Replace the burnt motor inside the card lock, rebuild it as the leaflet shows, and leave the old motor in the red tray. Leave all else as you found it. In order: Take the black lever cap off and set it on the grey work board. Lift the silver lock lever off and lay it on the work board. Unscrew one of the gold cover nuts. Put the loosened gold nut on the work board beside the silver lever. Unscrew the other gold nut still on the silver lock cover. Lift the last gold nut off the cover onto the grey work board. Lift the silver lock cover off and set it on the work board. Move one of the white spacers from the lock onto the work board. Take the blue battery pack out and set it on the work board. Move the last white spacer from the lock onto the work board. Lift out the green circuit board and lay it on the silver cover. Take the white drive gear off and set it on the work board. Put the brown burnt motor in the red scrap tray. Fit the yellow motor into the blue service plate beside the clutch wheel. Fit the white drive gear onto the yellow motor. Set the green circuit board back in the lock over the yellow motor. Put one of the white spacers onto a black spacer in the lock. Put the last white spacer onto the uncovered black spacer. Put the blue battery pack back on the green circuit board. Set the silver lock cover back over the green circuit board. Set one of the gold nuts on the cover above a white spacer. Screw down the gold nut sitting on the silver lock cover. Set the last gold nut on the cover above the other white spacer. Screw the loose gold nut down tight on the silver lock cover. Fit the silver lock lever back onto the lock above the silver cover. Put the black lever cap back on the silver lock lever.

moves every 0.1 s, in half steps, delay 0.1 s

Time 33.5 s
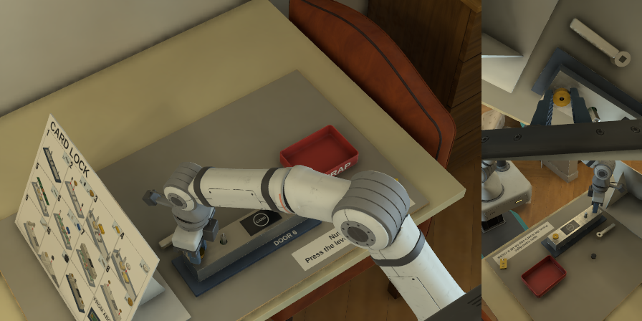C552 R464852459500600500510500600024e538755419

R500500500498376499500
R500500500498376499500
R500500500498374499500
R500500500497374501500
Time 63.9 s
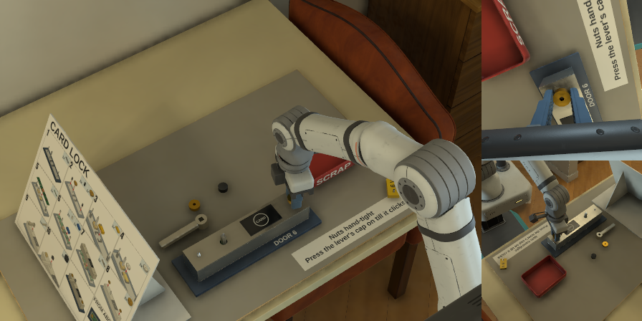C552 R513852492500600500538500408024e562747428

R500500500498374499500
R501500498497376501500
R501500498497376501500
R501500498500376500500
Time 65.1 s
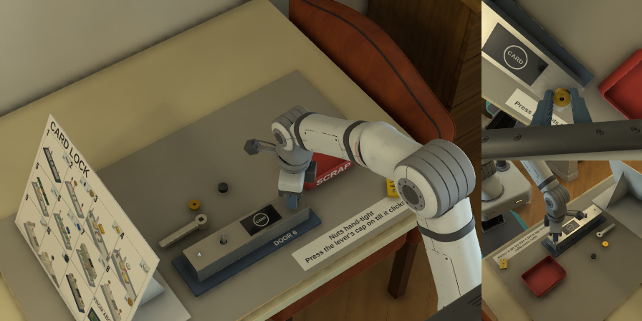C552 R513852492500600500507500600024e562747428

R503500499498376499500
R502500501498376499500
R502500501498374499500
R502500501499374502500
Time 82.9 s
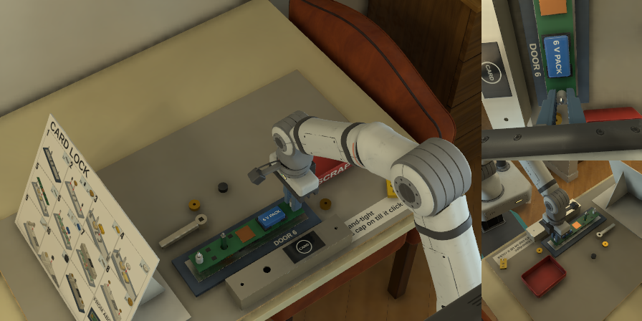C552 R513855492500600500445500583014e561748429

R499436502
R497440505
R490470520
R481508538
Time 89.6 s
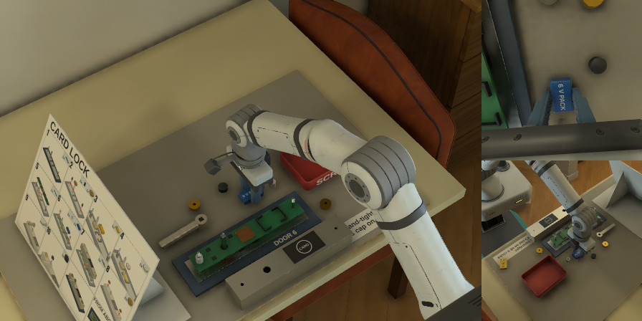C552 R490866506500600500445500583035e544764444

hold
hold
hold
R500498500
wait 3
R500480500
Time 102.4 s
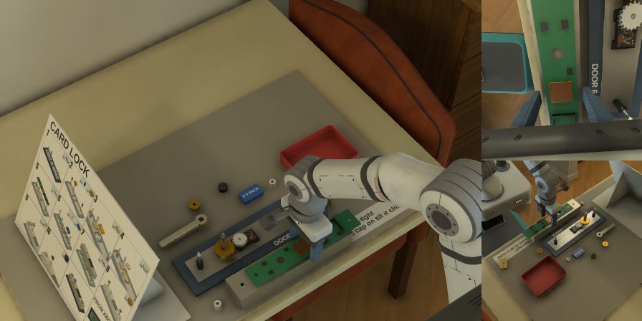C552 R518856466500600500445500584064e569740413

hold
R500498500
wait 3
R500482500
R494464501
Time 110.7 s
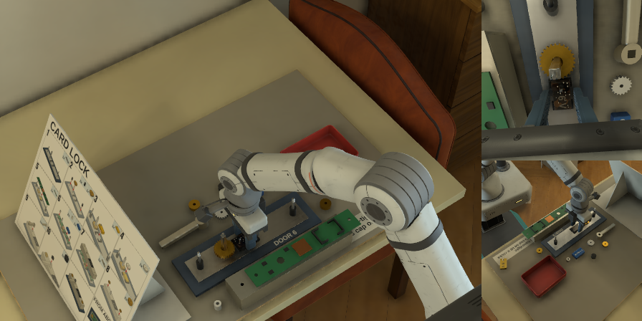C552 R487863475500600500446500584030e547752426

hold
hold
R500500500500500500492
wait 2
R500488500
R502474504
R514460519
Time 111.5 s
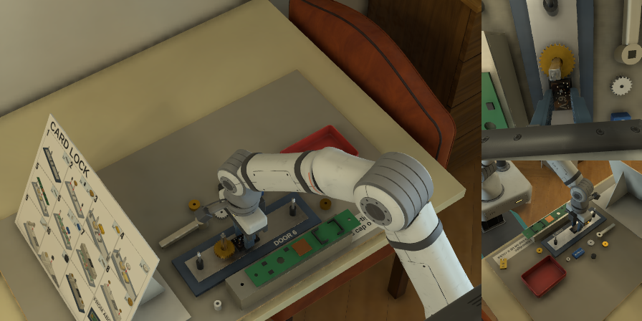C552 R487862475500600500446500584025e547752426

R529458537
R545468559
R561482576
R568492588
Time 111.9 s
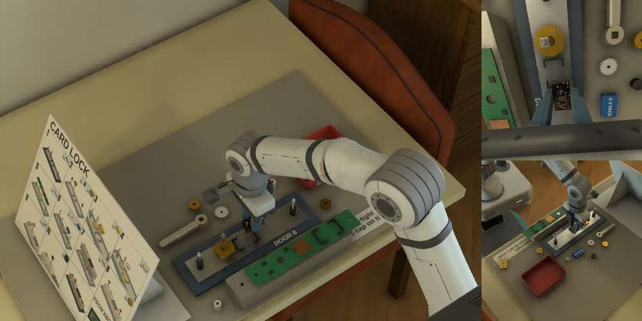C552 R494854484499600500446500584025e553751428

R568496591
R569498589
R569500589
R569502589
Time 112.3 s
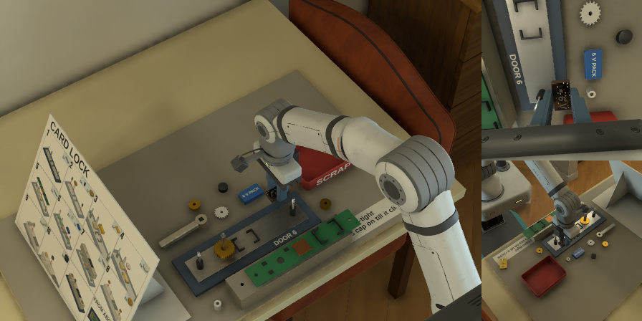C552 R506853501500600500446500584025e557752435

R566502589
R568502588
R565502584
R553502566
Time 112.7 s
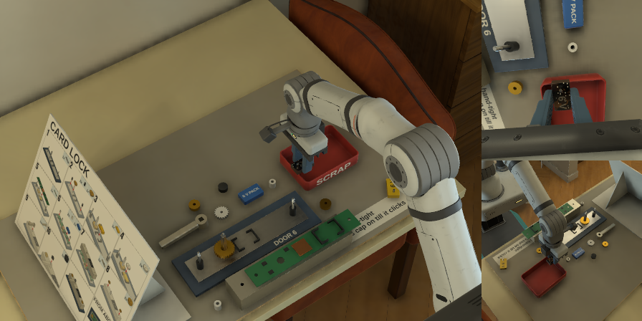C552 R522854522500600500446500584025e562758447

R535502546
R517500522
R507500507
hold
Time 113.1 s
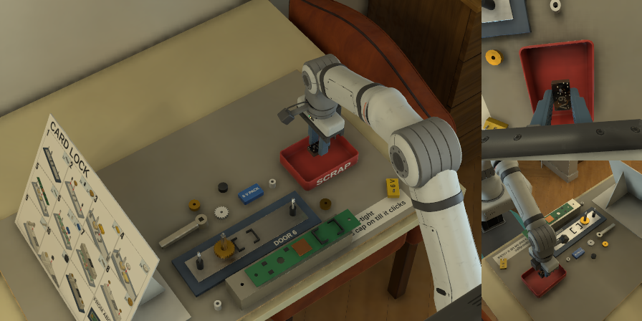C552 R529854530500600500446500584025e564760451

hold
R498514499
R500530500
R500546500
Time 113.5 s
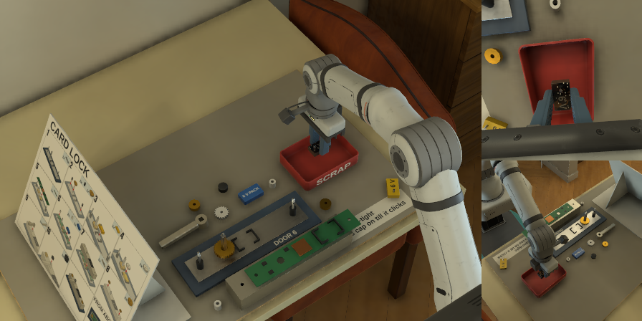C552 R529855530500600501446499584025e564760451

R500550500
R500538500
R500520500
R501506498
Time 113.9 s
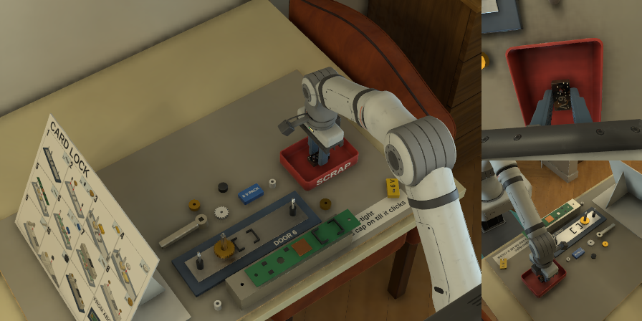C552 R529865530500600500446500584025e562763454

hold
hold
R500502500498500499519
R500500500
R500500500500500500500
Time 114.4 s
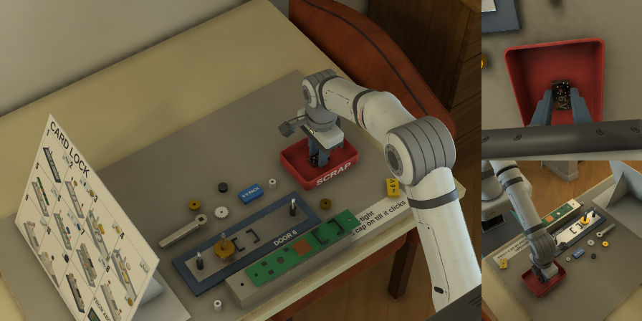C552 R529865530500600500446500584025e562764454

hold
hold
hold
hold
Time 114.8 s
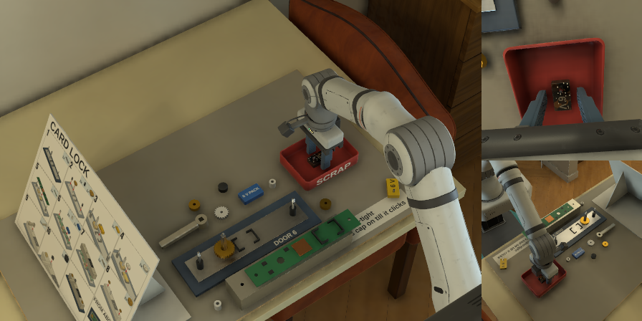C552 R529865530500600500446500584044e562764454

hold
R501482498
R507464497500496500500
R525448487500482500500
R547448475500468500500
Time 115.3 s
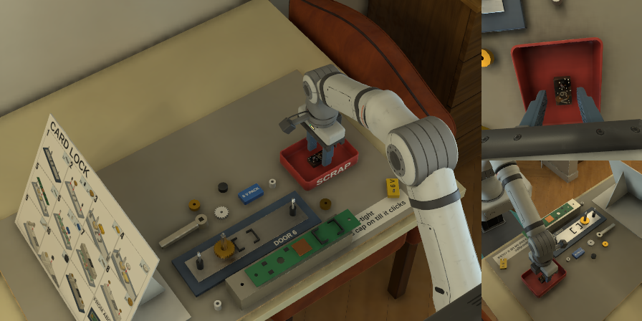C552 R531859529500600500441500581044e564761452

R570466461499452502500
R585488452499440502500
R594506448498434499500
R594510448500432500500
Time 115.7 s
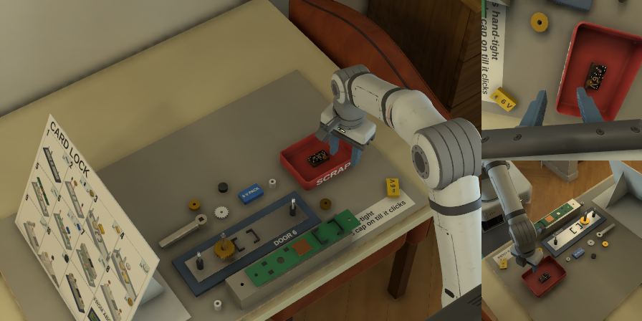C552 R545855521499600500418499557044e571754445

R594514448500432500500
R589516452500436500500
R570514461498450499500
R547510475498466499500
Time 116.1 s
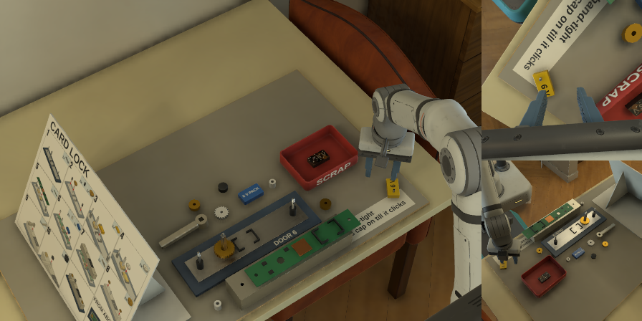C552 R564858511499600500401499514044e580747437

R523506486498482499500
hold
hold
hold
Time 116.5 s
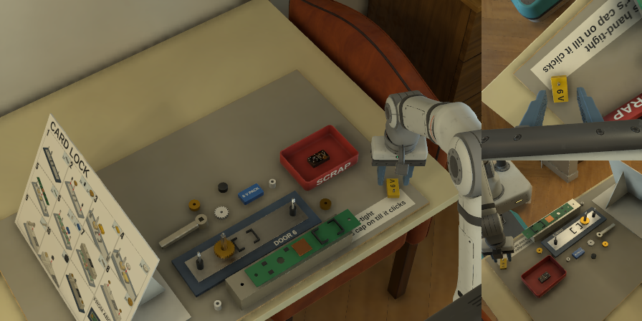C552 R568859509500600500400500503044e582746435

R503512502
R505526503500502500500
R505532503
R503528502502502501474
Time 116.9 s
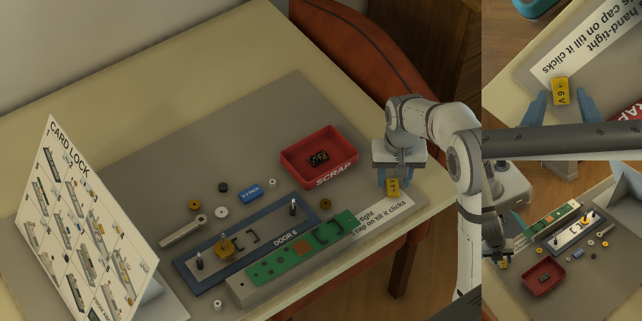C552 R569863509500600499400500504044e582747437

R502520501
R500510500500500500500
hold
hold
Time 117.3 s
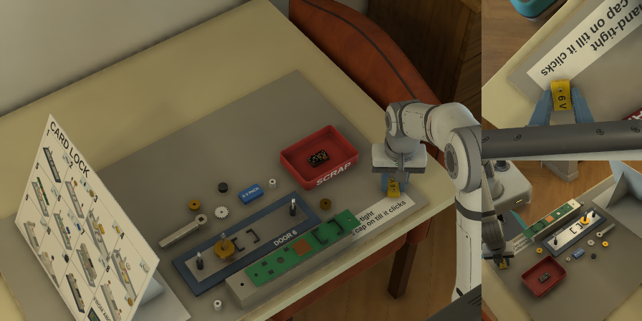C552 R569866509500600500400500504026e582748439

hold
hold
R500500500500500500492
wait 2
R500480500
R497460498500502500500
R476444489500508500500
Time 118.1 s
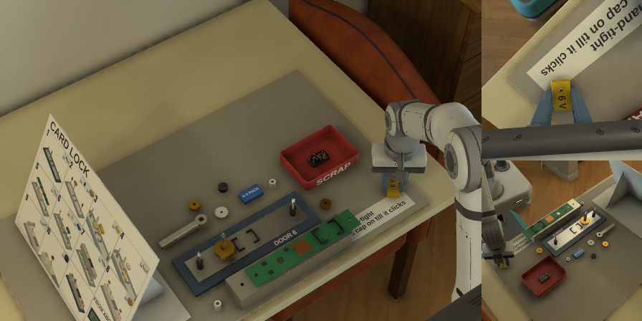C552 R569864509500600500400500504025e582747436

R452444479500516500500
R425454469500524500500
R409470461500530500500
R398478459500532500500
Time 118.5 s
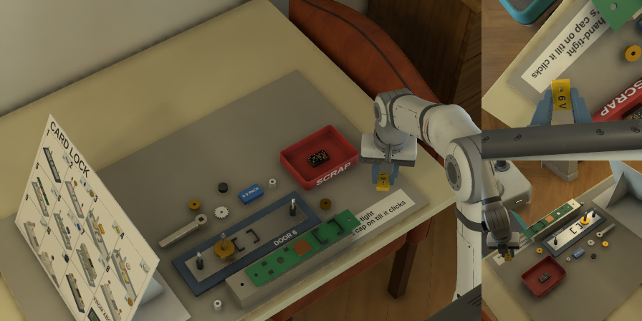C552 R560854506500600500401500515025e580744430

R396478458500534500500
R397478456500534500500
R397478456500534500500
R397478456499534502500
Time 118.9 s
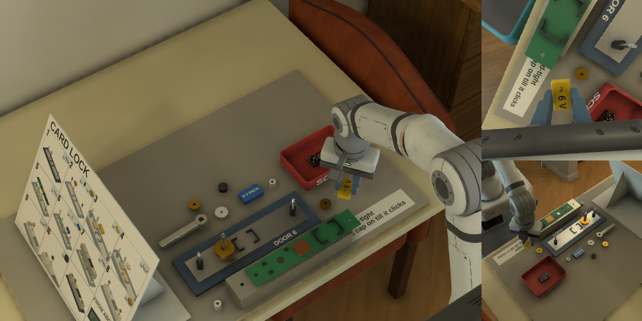C552 R536849495501600500409500540025e572743424

R396480458499534502500
R396490458499534502500
R398502459500534500500
R404522461500534500500
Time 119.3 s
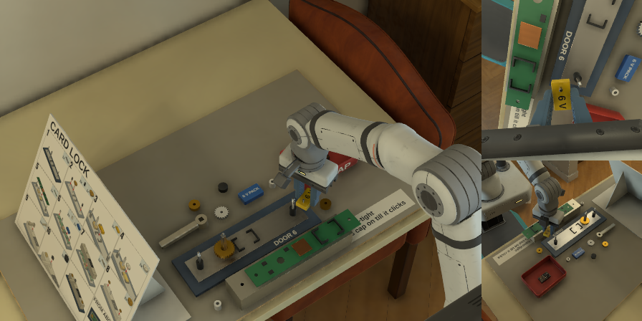C552 R517846488500600500419500559025e567744422

R408540463500532500500
R410554462499530502500
R415556465501528503500
R434546473502522501500
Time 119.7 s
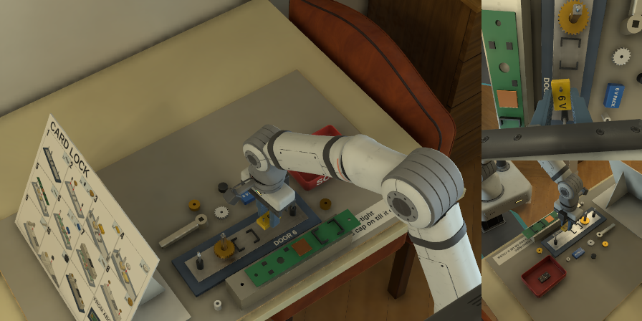C552 R497853479500600500435501576025e556748424

R457532482500514500500
R479516492
R493504496499502502500
hold
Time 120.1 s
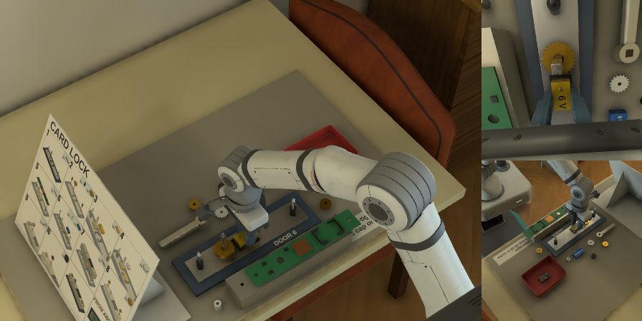C552 R487861475500600500444500583025e548752425

hold
R502502501
R502504501
R502508501
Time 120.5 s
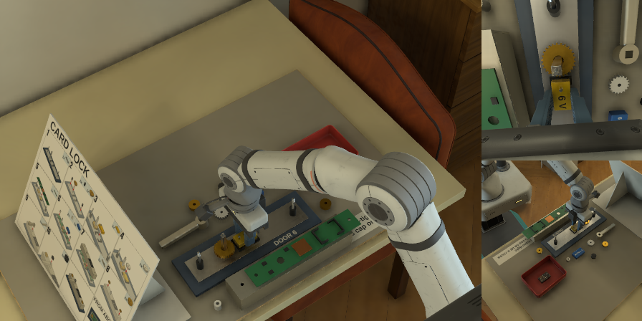C552 R487861475500600500444500583025e548752425

R500512500
R500510500
R500508500
hold
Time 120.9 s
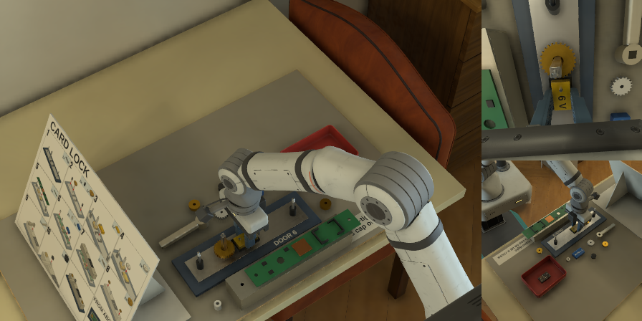C552 R487863475500600500444500583025e547752426

hold
R500500500501502498519
hold
R500500500500500500500
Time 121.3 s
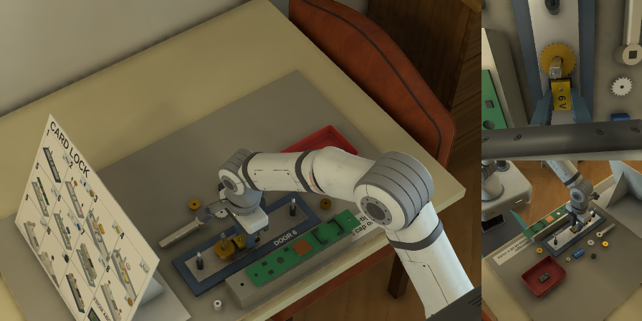C552 R487863475500600500445500583032e547752426

hold
hold
hold
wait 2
R500480500
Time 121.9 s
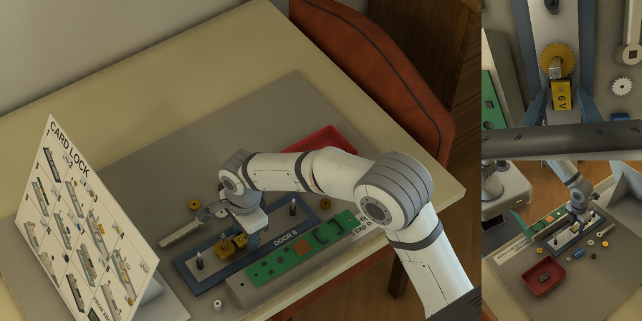C552 R487863475500600500445500583044e547752426

R497464505500500500504
R485460524
R468472546
R453498570
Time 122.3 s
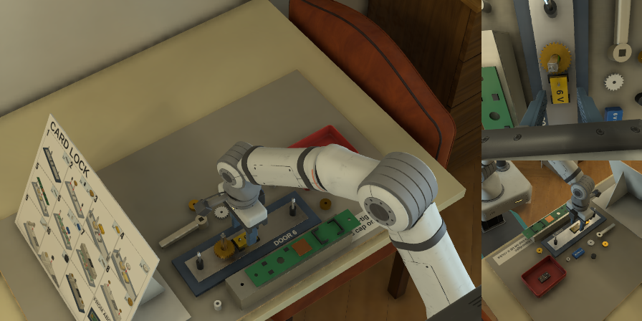C552 R485856478499600500445500583048e547753427

R445518579501502498500
R453524570
R467518548
R485508524
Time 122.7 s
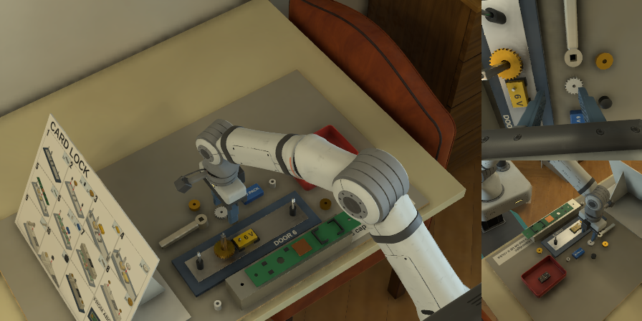C552 R475859493501600500445501584048e538764437

hold
hold
hold
hold
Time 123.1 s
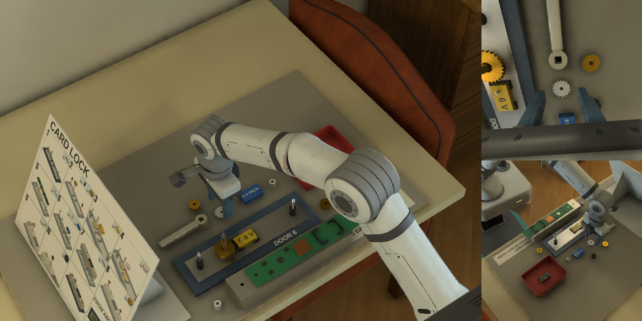C552 R474860495500600500445500584048e538765438

R500512500
R500526500
R500532500
R500528500
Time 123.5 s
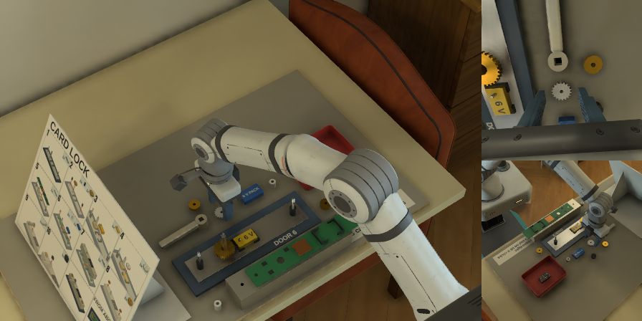C552 R474864495500600500445500584048e537766439

R501518498
R501510498
R500502500
hold
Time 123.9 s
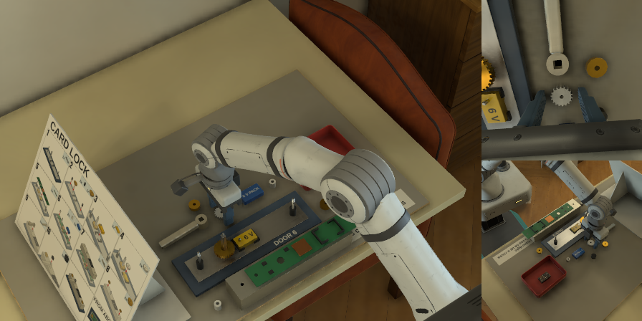C552 R474867494500600500445500584048e536767439

R500500500500500500476
hold
hold
hold
hold
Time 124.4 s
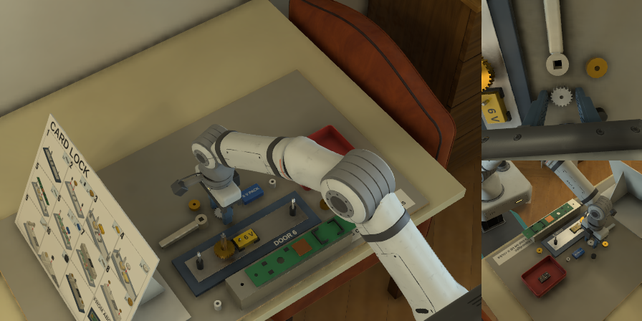C552 R474867495500600500445500584031e536767439

hold
hold
R500500500500500500493
R500500500500500500504
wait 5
R500486500
R501470498
R506454487
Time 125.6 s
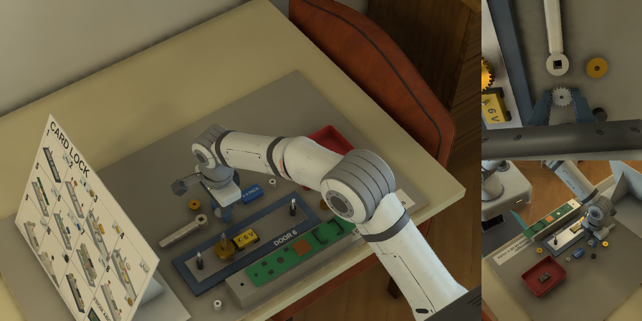C552 R474865495500600500445500584030e537766439

R513450473
R524458451
R533476433
R537492424
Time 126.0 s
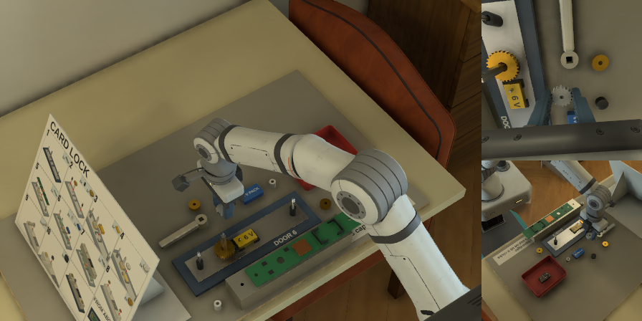C552 R476857489500600500445500584030e541760434

R534500427
R525506445
R516510467
R507508485
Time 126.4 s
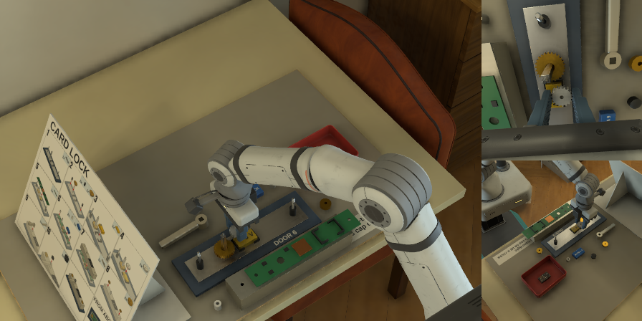C552 R483857475500600501445500584030e547752425

hold
hold
hold
R500502500
R500506500
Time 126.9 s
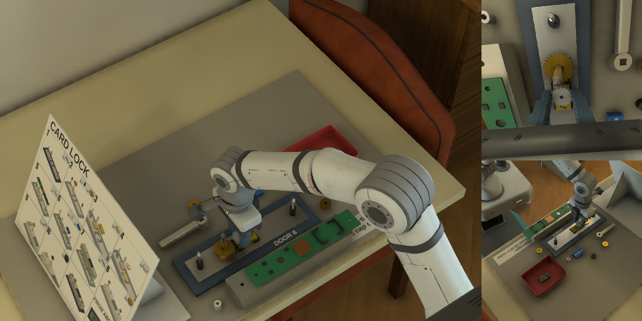C552 R484858473500600500445500584030e547752424

R500512500
R500516500
R500514500
R500510500
